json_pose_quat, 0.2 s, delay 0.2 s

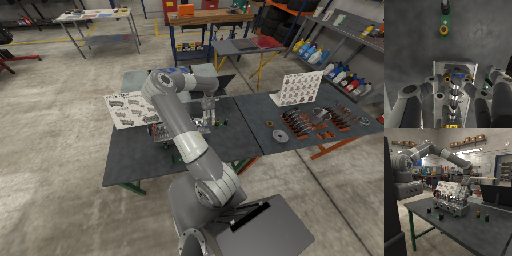R 546 -262 206, 0 0 -100, -97 25 0, 18, tips 0 -22 177, 30 95 176, 0 19 178, -30 95 176. Base. Head -26 55. Camera 5 125 960, 52 -25 -82, -44 -90 0
{"arm": {"position": [0.546, -0.262, 0.206], "rotation": [0.002, -0.612, 0.791, 0.000], "gripper": 0.018, "thumb": [0.000, -0.022, 0.177], "index": [0.030, 0.095, 0.176], "middle": [0.000, 0.019, 0.178], "ring": [-0.030, 0.095, 0.176]}, "base": [0.000, 0.000, 0.000], "head": [-0.459, 0.957]}

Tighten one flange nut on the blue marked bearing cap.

{"arm": {"position": [0.546, -0.263, 0.207], "rotation": [0.002, -0.766, 0.643, 0.001], "gripper": 0.020, "thumb": [0.000, -0.023, 0.176], "index": [0.030, 0.116, 0.164], "middle": [0.000, 0.020, 0.178], "ring": [-0.030, 0.119, 0.162]}, "head": [-0.457, 0.958]}
